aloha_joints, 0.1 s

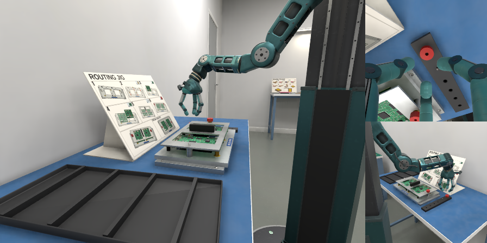R joints 74 26 70 32 -71 125, 266 -456 84, 0 0 -100, -92 39 0, 38, tips 0 -28 152, 23 13 152, -23 13 152. Torso joints 833. Base. Camera 839 264 232, -57 -80 -21, -81 58 -2
[1.296, 0.450, 1.217, 0.558, -1.237, 2.183, 0.25, 0.000, -0.028, 0.152, 0.023, 0.013, 0.152, -0.023, 0.013, 0.152, 0.833, 0.000, 0.000, 0.000]

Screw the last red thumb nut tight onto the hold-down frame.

[1.306, 0.494, 1.060, 0.604, -1.179, 2.050, 0.26, 0.000, -0.027, 0.152, 0.024, 0.013, 0.152, -0.023, 0.014, 0.152, 0.833, 0.000, 0.000, 0.000]
